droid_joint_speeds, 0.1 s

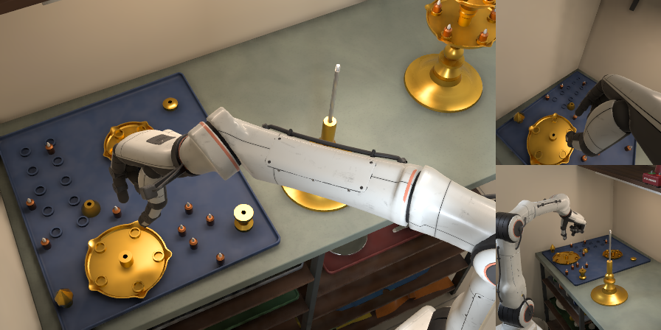R joints -27 -4 104 -14 45 18, 572 299 175, 0 29 -96, 100 7 2, 22, tips 21 36 177, 22 98 178, 9 62 105, -14 57 94, -30 56 84. Torso joints 283. Base. Camera -40 506 1182, 46 -34 -82, -60 -80 -1

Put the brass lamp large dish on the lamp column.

[-0.08, 0.16, 0.37, 0.03, -0.61, 0.36, 0.83, 0.000, 0.000, 0.000, 0.000, 0.000, 0.000, 0.000, 0.000, 0.000, 0.000, 0.000, 0.000, 0.000, 0.000, 0.000, 0.000, 0.000, 0.000, 0.00]
